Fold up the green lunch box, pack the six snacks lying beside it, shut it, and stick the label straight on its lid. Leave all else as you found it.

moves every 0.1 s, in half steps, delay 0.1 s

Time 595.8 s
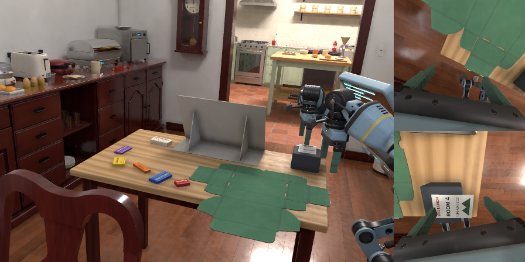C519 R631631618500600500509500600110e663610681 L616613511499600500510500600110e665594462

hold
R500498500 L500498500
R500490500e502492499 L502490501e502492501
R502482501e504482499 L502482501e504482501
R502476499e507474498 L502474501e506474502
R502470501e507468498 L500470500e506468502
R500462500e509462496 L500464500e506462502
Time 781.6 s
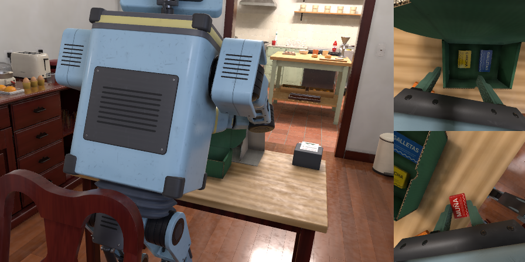C519 R495642548516598507540500408035e564587549 L496623593507599514584501446084e417571607

R526448539498466501500 L399500555495554503500e379460493
R549462570498456499500 L416502584495554503500e394462485
R566480591499452502500 L433502604498552501500e421468484
R572492599499450502500 L447498614498552499500
R572500599500450500500 L461502618498554499500
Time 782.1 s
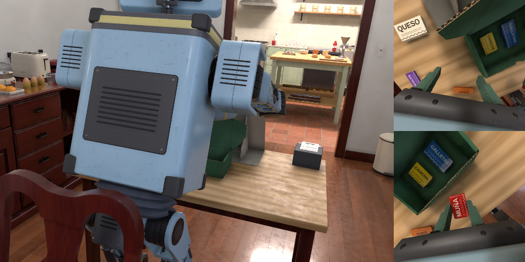C519 R505632563512599511568500427035e576573551 L471623608511599506547500412084e388562604

R569498601502448499500e547450482 L473500623501554498500
R563500593502452499500e535458485 L484502622501554498500
R555500578502460499500e527472487 L496502624501554498500
R537500552502472501500e517484492 L501516615501552496500
R517498521 L501534598501548496500
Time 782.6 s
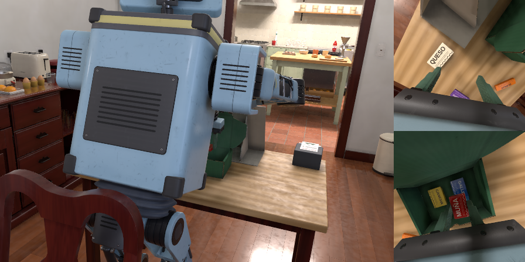C519 R523632588506599516593500464035e588562547 L464623642513599498498498400084e390559605

R503500503 L499552579501546496500
L500566546501540496500
L501570517503532497500
L501546502502520499500
hold
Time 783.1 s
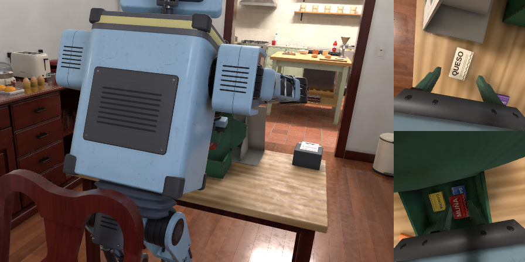C519 R525632591505599516595500468035e589561546 L464637660516598492459499409084e405566607

hold
L501502498
hold
hold
R501524502 L508500492
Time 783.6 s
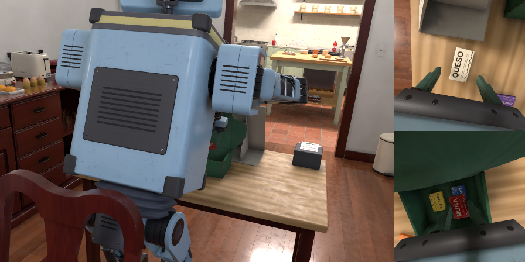C519 R525632591505599516595500468035e589561546 L464639660516598492456500410084e406567607

R502560507 L521500483
R501576504 L521520483
R501572502 L510550493e518518495
R500554500 L501566498
R500534500 L500558500
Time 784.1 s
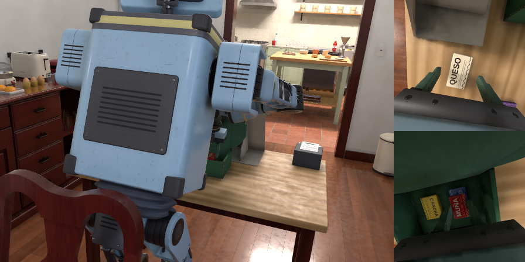C519 R525647592505599516595500468035e586569546 L468644657515599492457500410084e408570607

R500516500 L499544498
R500506500 L500530500
L500516500
L500506500
hold
